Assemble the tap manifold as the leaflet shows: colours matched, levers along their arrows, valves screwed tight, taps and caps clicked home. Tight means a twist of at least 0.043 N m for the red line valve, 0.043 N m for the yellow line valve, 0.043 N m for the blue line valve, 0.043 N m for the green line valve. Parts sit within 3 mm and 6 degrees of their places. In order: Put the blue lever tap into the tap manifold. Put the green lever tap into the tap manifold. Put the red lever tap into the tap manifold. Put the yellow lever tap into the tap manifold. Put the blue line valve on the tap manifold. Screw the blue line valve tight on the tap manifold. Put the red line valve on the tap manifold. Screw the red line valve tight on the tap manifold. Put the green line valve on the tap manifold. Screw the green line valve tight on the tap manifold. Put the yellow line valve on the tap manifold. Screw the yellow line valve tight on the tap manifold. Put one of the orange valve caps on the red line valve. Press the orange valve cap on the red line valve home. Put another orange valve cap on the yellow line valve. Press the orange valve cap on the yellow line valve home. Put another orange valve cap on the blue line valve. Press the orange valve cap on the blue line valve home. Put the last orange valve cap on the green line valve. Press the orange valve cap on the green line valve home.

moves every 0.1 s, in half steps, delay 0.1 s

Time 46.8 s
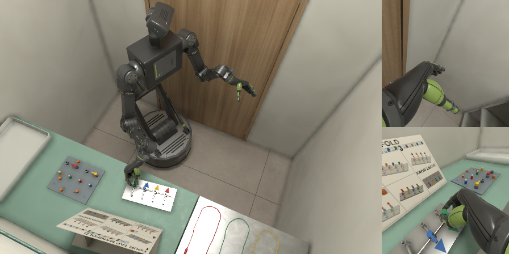C560 R433869374508571430401496485002t515535624i516559625m507545563r490543556l478542551e418870469 L597841500533549420410491458096t515512623i521394624m504394625r487393622l472396602e534873572

R500510502
R500512502
R500508504
R500506504
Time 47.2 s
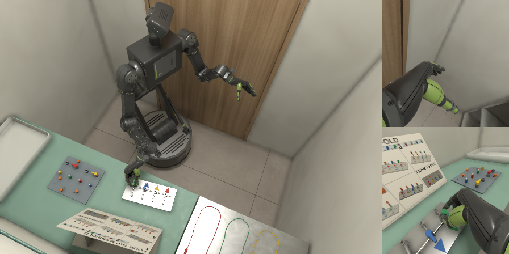C560 R433871374508571430401496485002t516535624i516559625m507545563r490543556l478542551e417870470 L597841500533549420410491458096t515512623i521394624m504394625r487393622l472396602e534873572

hold
hold
R500506502
hold
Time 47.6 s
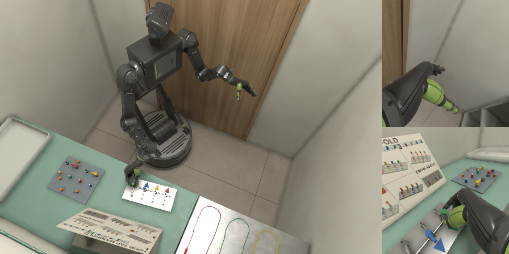C560 R433871374507571430401495485002t516535624i516559625m507545563r490543556l478542551e417871471 L597841500533549420410491458096t515512623i521394624m504394625r487393622l472396602e534873572

hold
R500498502
R500490502
R500488502
R498490502
